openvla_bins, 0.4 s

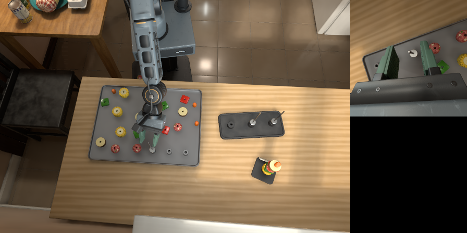R -97 86 891, -15 89 43, -97 -23 13, 40. Camera 1865, -4 -35 -94

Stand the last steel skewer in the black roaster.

126 142 138 128 128 128 55
